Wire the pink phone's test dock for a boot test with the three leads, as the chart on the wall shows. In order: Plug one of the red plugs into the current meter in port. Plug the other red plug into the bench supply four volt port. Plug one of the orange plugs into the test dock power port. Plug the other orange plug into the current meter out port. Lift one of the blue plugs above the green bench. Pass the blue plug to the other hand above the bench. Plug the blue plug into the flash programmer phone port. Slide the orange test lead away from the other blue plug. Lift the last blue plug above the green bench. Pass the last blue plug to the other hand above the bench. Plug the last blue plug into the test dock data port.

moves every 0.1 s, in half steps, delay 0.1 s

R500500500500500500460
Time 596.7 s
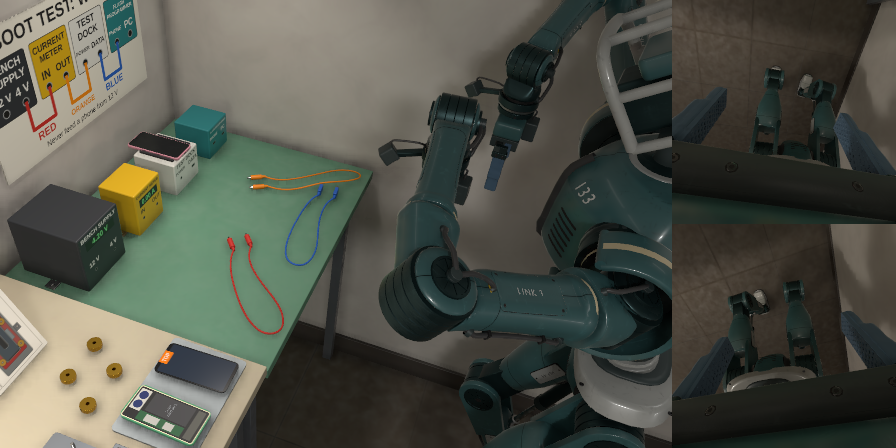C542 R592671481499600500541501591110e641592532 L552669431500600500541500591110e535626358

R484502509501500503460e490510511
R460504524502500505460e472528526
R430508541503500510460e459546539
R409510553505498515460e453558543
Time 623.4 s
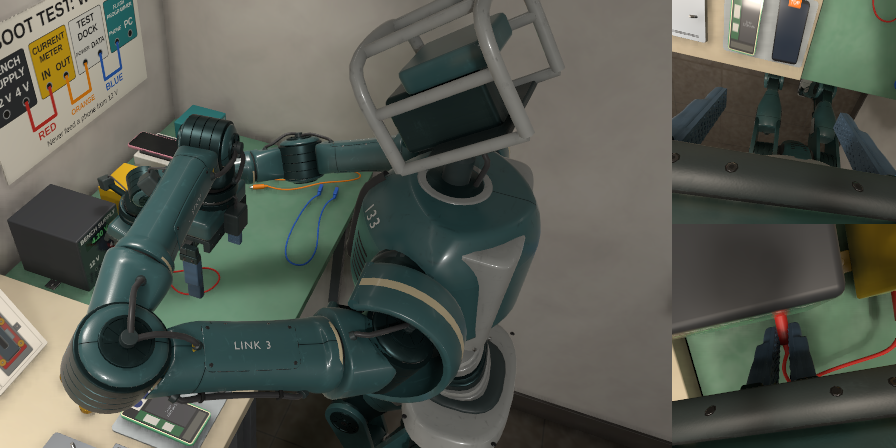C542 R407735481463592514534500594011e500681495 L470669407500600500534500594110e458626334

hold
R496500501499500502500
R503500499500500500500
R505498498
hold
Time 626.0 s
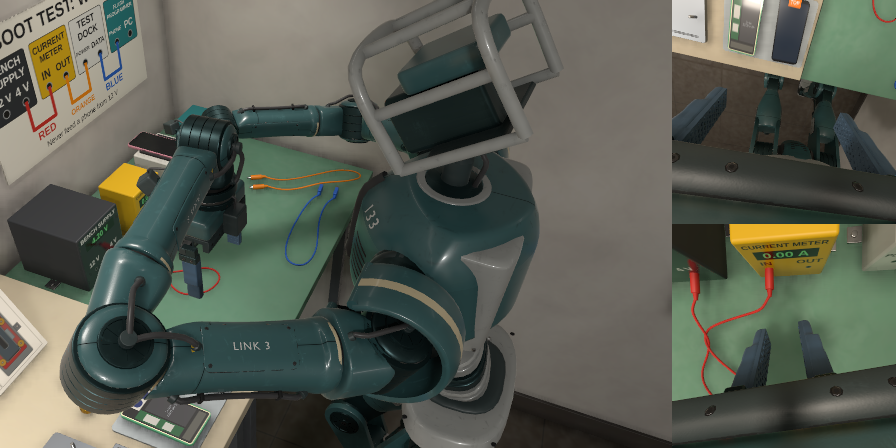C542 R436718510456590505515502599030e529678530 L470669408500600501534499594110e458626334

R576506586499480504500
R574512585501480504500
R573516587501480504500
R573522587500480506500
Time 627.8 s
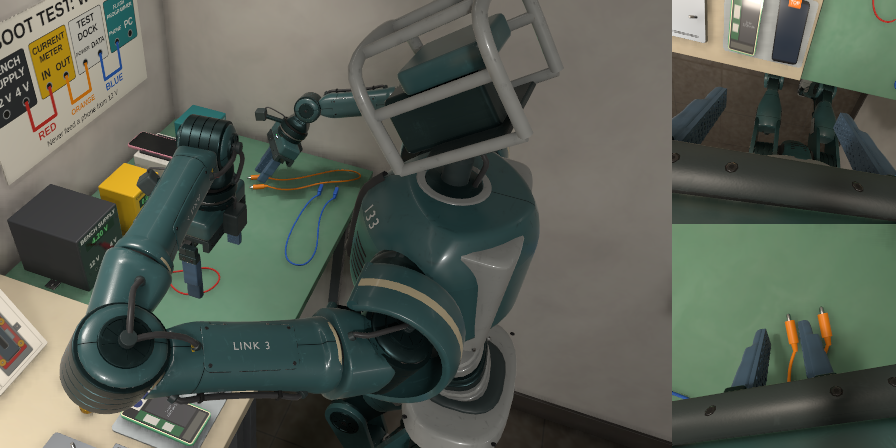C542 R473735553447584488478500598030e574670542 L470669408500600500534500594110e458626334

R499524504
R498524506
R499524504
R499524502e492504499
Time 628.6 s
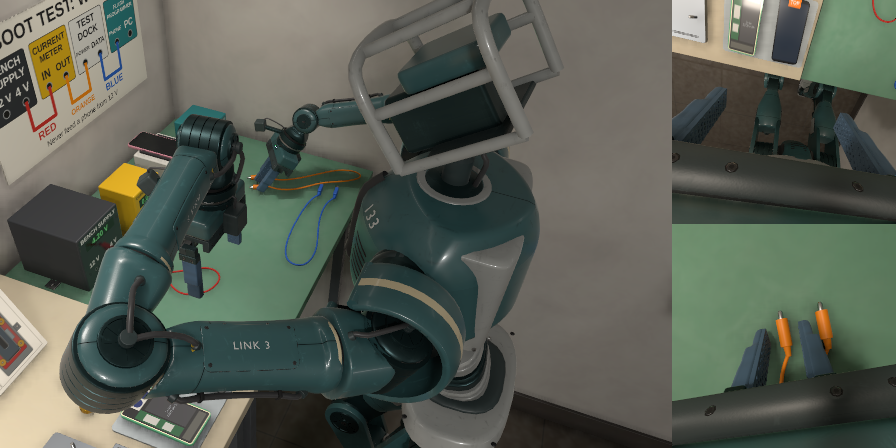C542 R472743554447584488478500598030e571674542 L470669408500600500535500594110e458626334

hold
hold
R500500500500500500470
hold
hold
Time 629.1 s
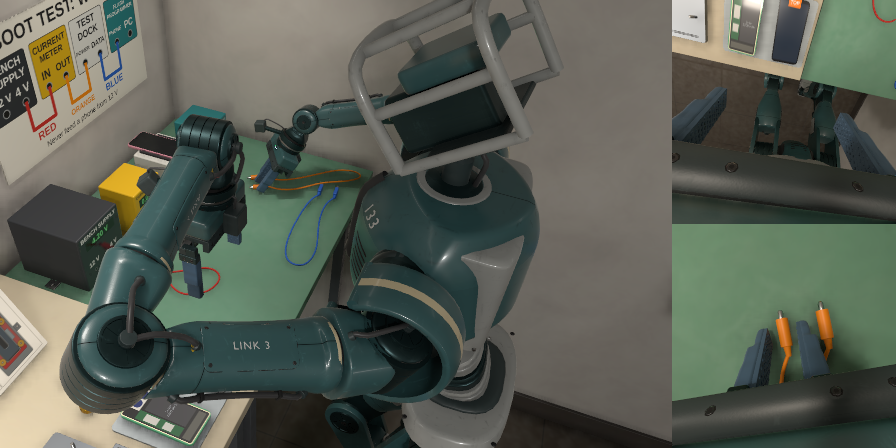C542 R472744554447584488478500598022e571674542 L470669408500600500534500594110e458626334

hold
hold
hold
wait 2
R494472498500504500500
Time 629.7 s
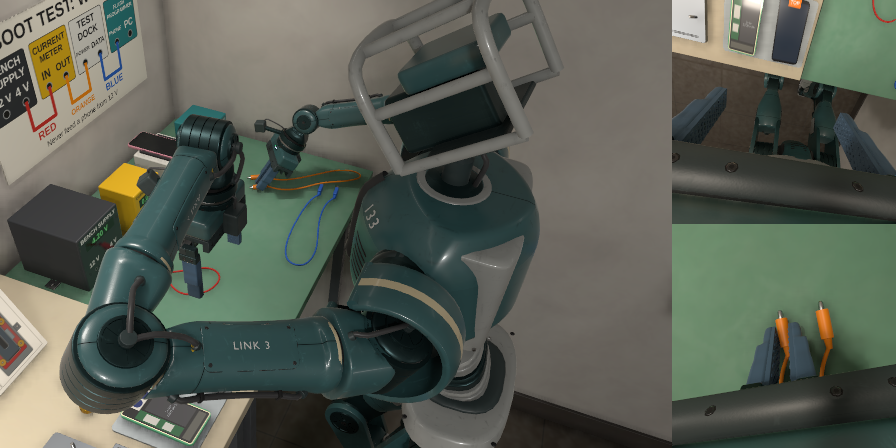C542 R472744554447584488478500598011e571674542 L470669408500600500534500594110e458626334

R482446496501510498500
R456432493499528496500
R428436488499544496500
R406452484501556498500
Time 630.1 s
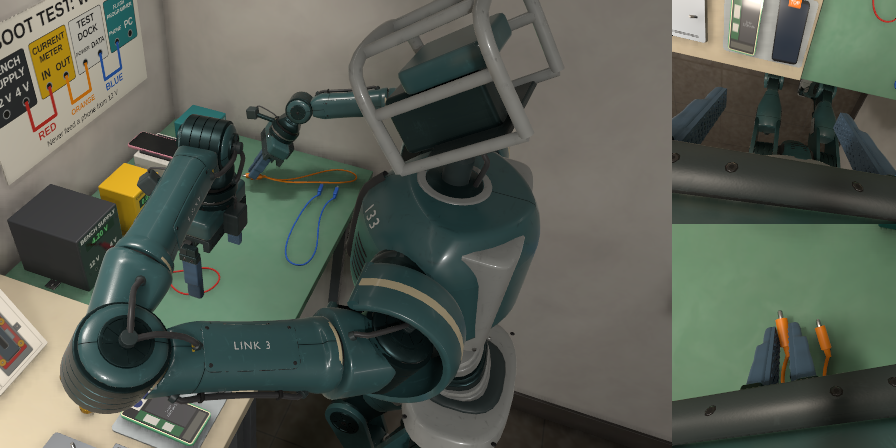C542 R466733553447585495492501600011e569672542 L470669408500600500534500594110e458626334

R397472485502558501500
R408492491504550501500
R427504498503536503500
R451512502501520503500
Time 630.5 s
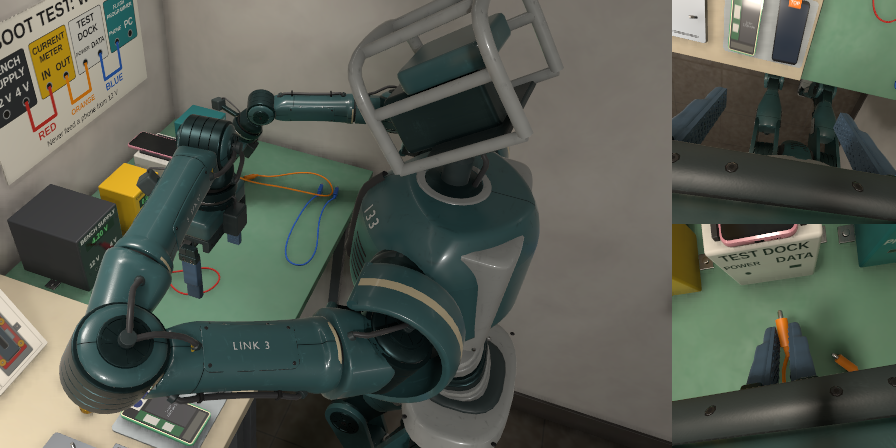C542 R448728550449585513525500597011e551677539 L470669408500600500534500594110e458626334

R469514504
R484510503500502500500
hold
hold
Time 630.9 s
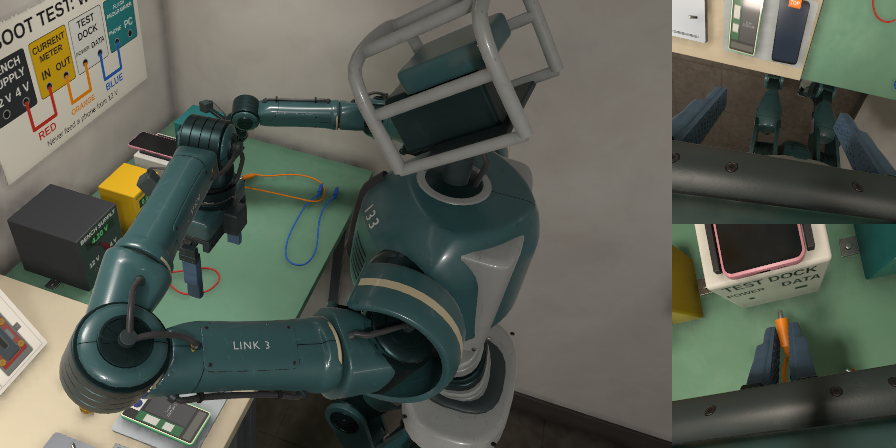C542 R440730550450585518534500594011e543679536 L470669408500600500535500594110e458626334

hold
hold
R486508485500502500500
R472516471
R466520471
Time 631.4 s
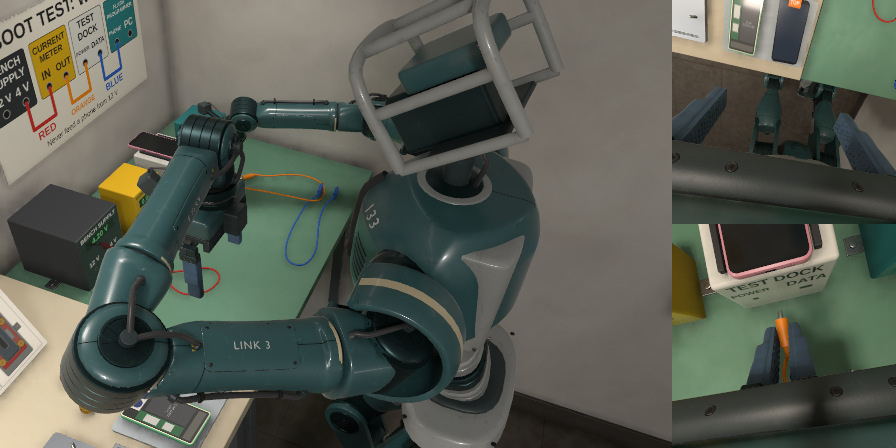C542 R439730549450585518535500594011e542680536 L470669408500600500535500594110e458626334

R469518481e469504485
R479510493
R487504500
R490504503
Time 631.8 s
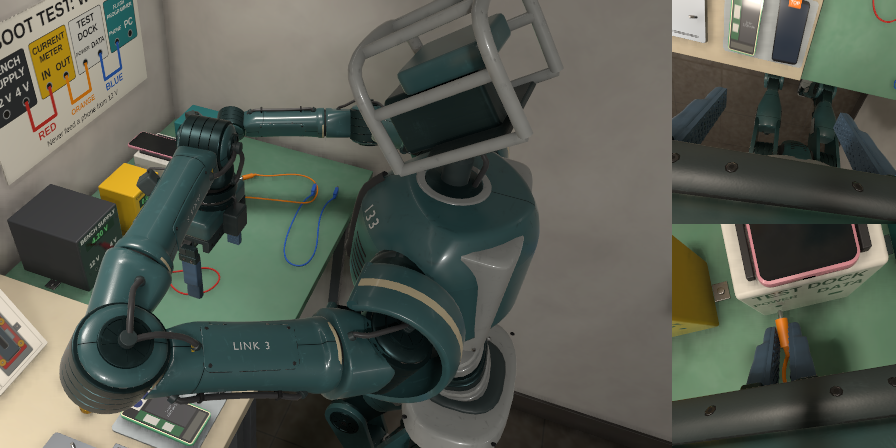C542 R433734545451585519535500594011e536681532 L470669408500600500534500594110e458626334

R490504503
hold
R497500501
hold
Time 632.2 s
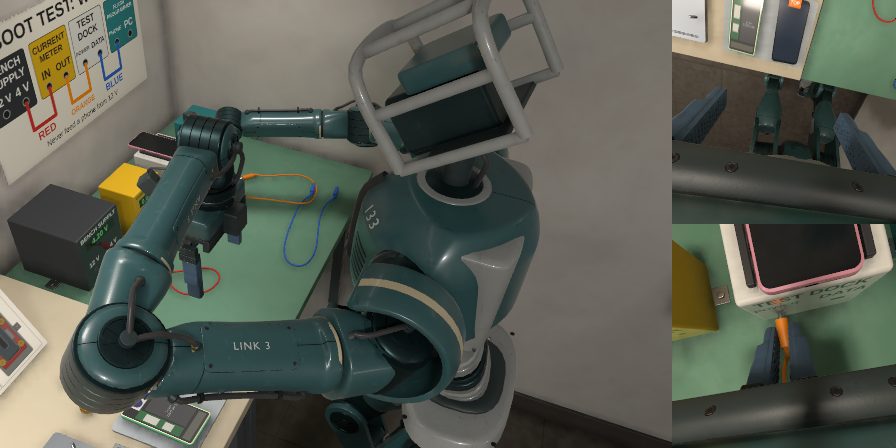C542 R431735545451585518535500594011e534682531 L470669408500600500534500594110e458626334

hold
hold
R496502501
R493502502
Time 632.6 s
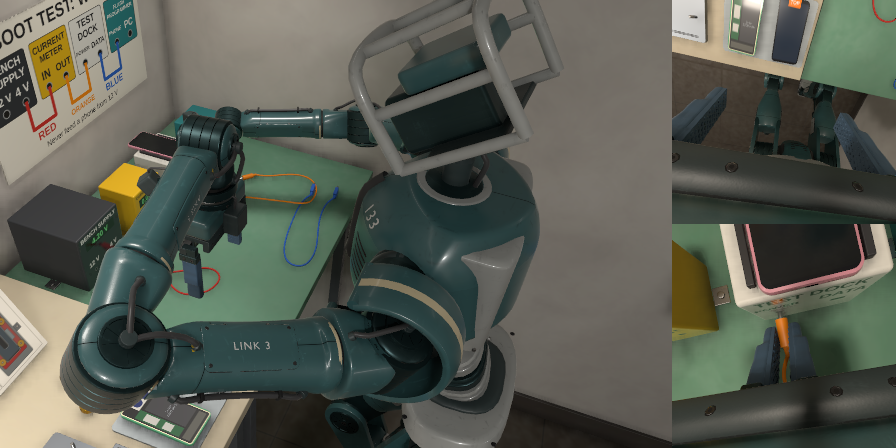C542 R431735545451585518535500594011e534682531 L470669408500600500535500594110e458626334

R490502503
R488502504
R488502504
R488502504
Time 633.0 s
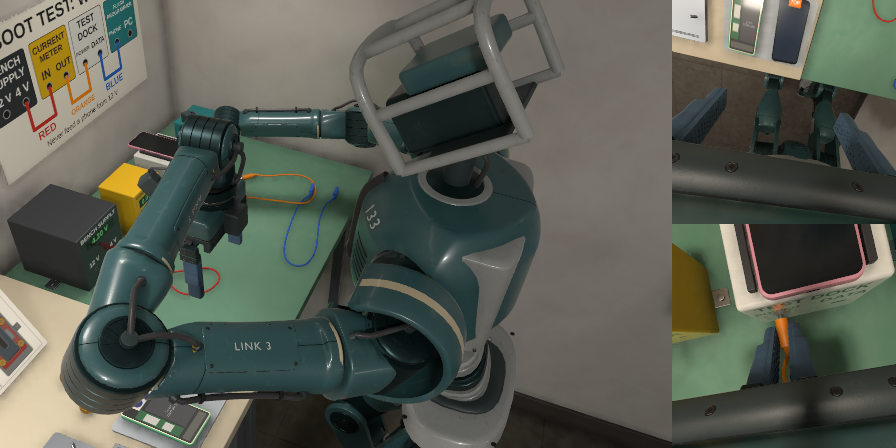C542 R431735546451585518535500594011e533682531 L470669407500600501535500594110e458626334

R485502505
R483502507
R483502507
R488502504
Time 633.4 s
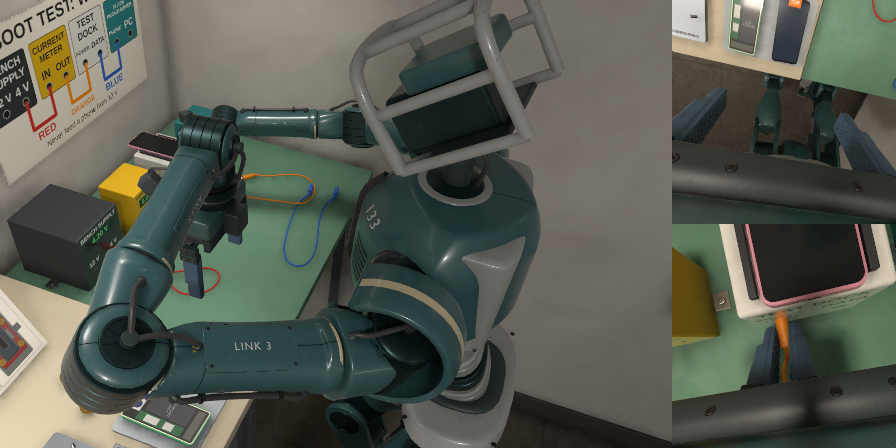C542 R429735546452586518535500594011e531682530 L470669407500600501535500594110e458626334

hold
hold
hold
R497500501501500503500
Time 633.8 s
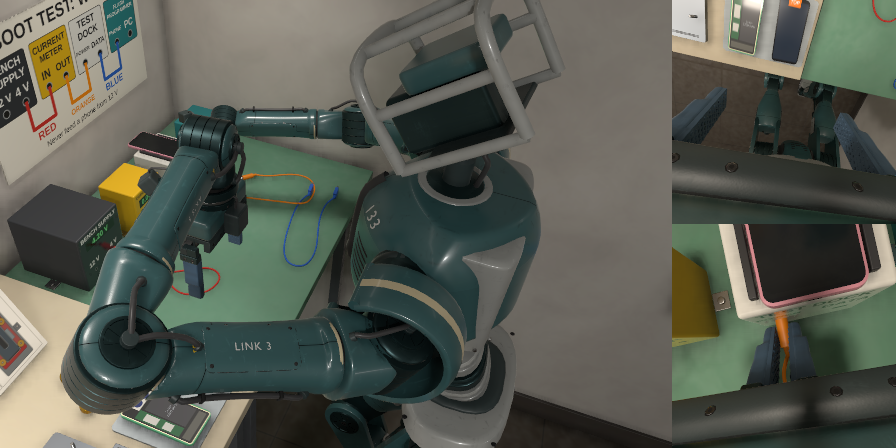C542 R429735546452586518535500594011e531682530 L470669407500600501535500594110e458626334

R503500499500500500500
R505500498
hold
hold
R501500498500500500515
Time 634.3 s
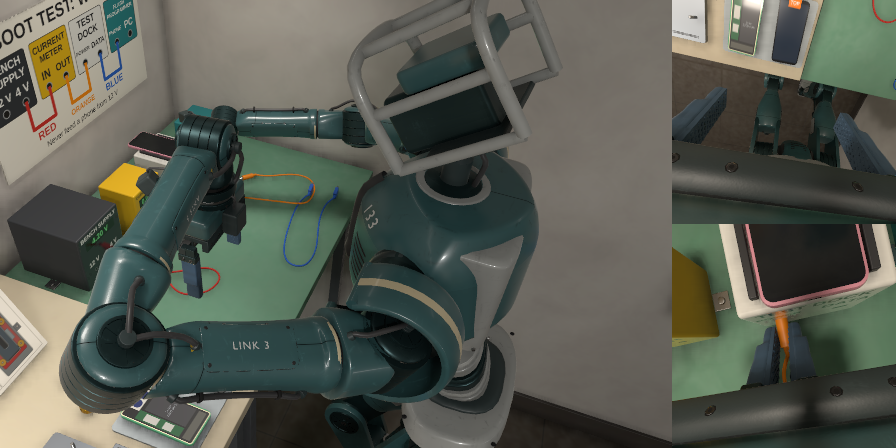C542 R429735546451585518535500594011e531682530 L470669408500600500534500594110e458626334

R500500500
R500500500
hold
hold
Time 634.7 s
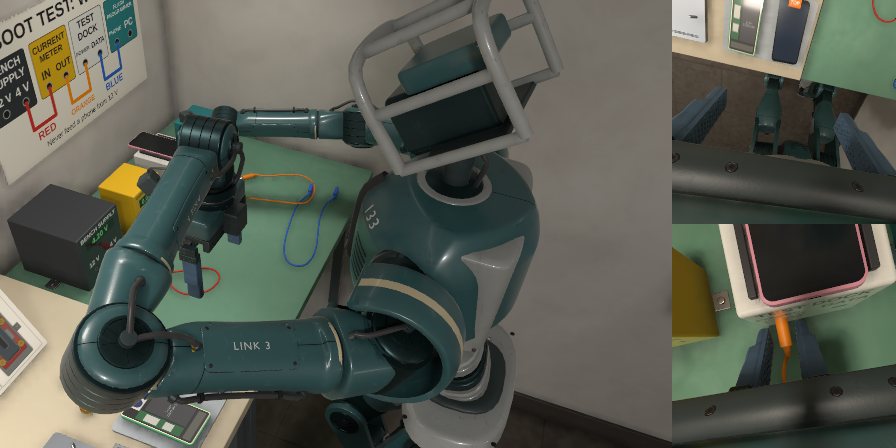C542 R429735546451585518535500594026e531682530 L470669408500600500534500594110e458626334

hold
hold
R506480500500500500504
R517460500498498499500
R535446508499490496500
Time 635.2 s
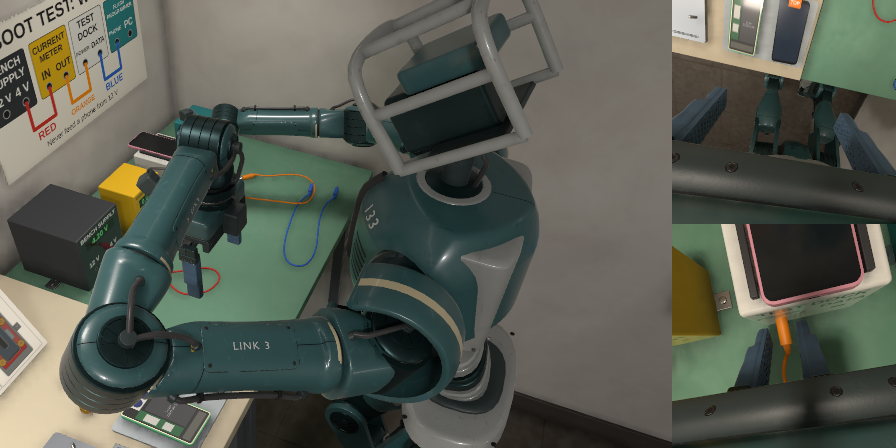C542 R430732546451585518535500594029e532681531 L470669408500600500534500594110e458626334

R554444517501478492500
R572454530500460487500
R584474540499446485500
R586498545498440487500
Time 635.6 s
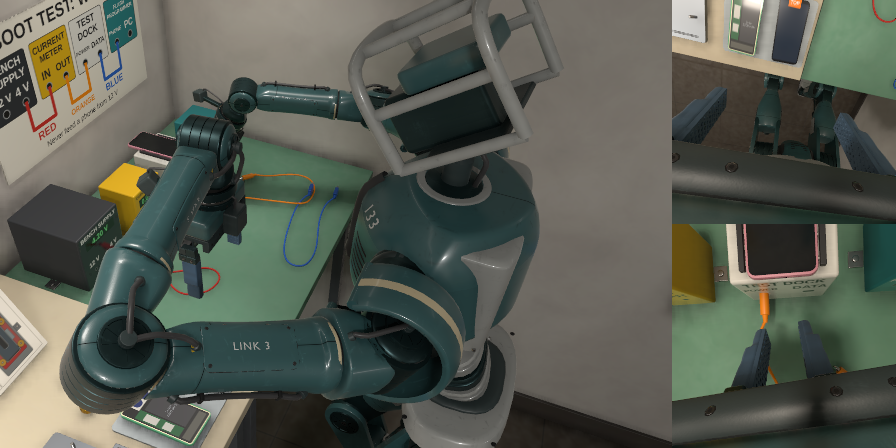C542 R443722551454588509514498599030e542676537 L470669408500600501535499594110e458626334

R583514546498438489500
R573530540496442492500
R560538536496448494500
R544544526497458497500
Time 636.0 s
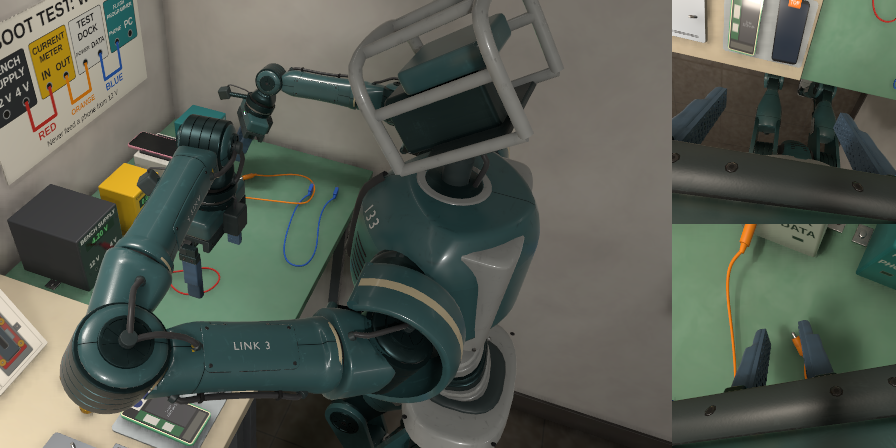C542 R459726560460591489472499596030e552673541 L470669408500600501534499594110e458626334

R530542517498468499500
R516536510500480500500
R507526505500490500500
hold
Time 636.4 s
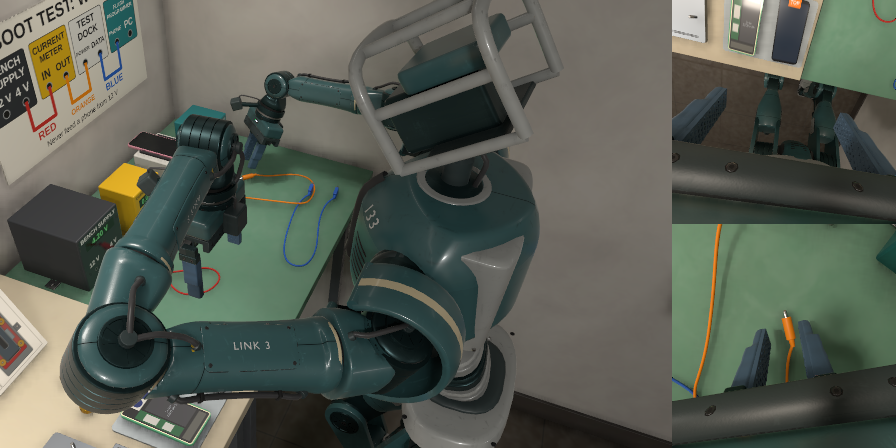C542 R465734563464591481453500588030e552676540 L470669408500600500534500594110e458626334

hold
R500500500
hold
R500502500
R499510502
R499520502
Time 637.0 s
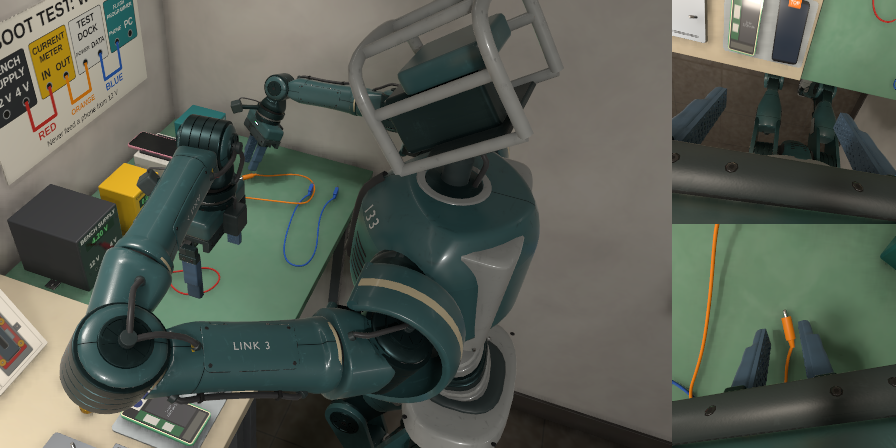C542 R465735563464591480452500588030e552676540 L470669408500600500534500594110e458626334

R499524502
R497524501
R497524501
R500524500
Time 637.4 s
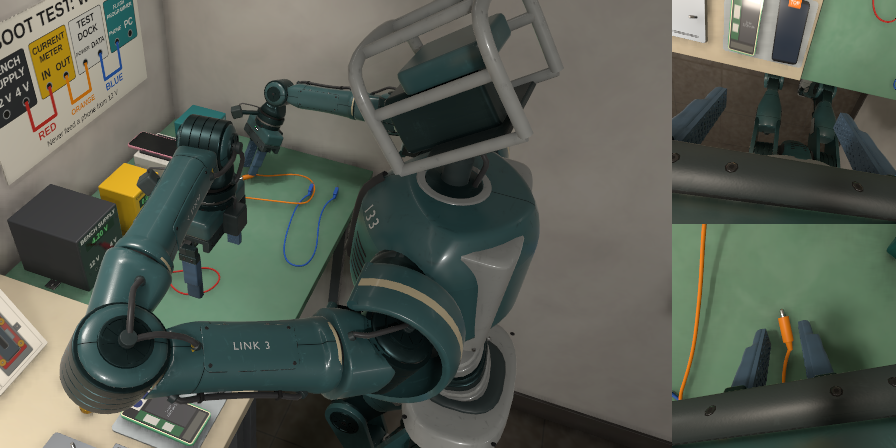C542 R465740564464591480452500588030e550678539 L470669408500600500535500594110e458626334

R499518502
R500512500
R500506500
hold
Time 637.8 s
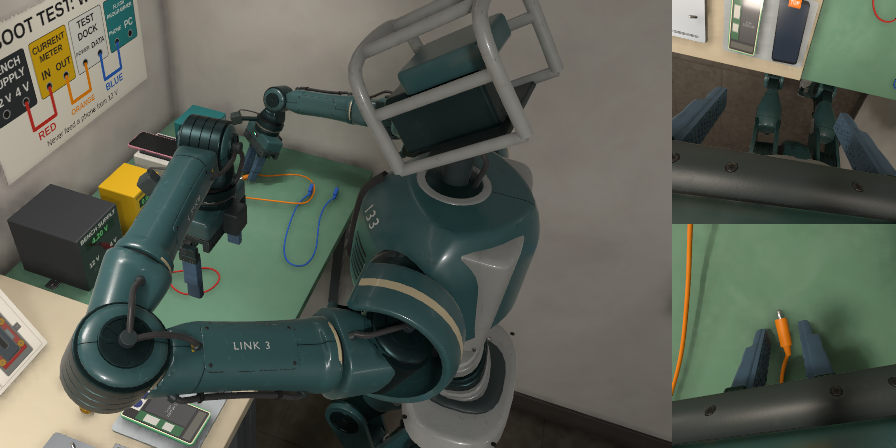C542 R464744564464591481452500588030e549680538 L470669408500600500534500594110e458626334

hold
R500500500500500500470
hold
hold
